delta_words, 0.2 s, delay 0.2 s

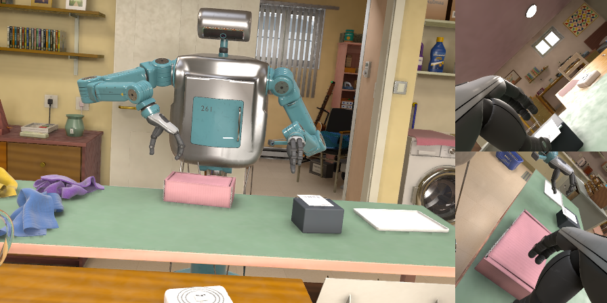R -187 316 1588, -5 100 1, 99 5 -16, 76, tips 15 1 124, 21 92 125, 4 92 125. L 245 311 1536, -1 76 -65, 1 65 76, 40, tips 15 -19 124, 21 -74 125, 4 -74 125. Base. Camera 460, 1 18 98, 100 -8 0

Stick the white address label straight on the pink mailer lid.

R right 0 open 1t500500500i500500500m500500500 L right 23 up 1 near 23 tipnear 1 ccw 10 open 1t500500500i500500500m500499500 B500500500
